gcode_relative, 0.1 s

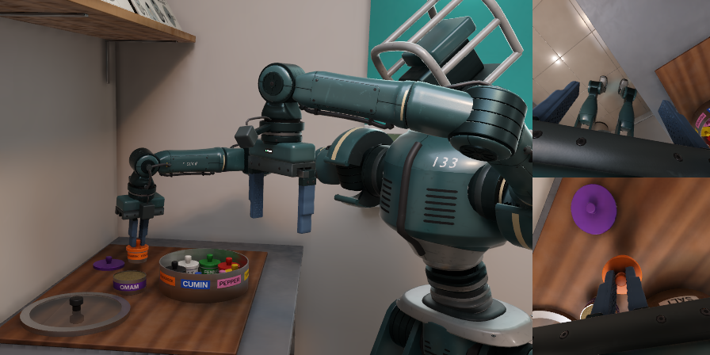R 401 -639 960, 1 -18 -98, -100 -3 0, 14. L 460 4 1154, 0 0 -100, 0 -100 0, 110. Base. Camera 1039 723 1361, -60 -78 -15, -80 61 3

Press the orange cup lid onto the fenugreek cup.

T1 G91 G1 X-1.0 Y10.5 Z15.0 A-0.2 B0.0 C0.5 S0.1
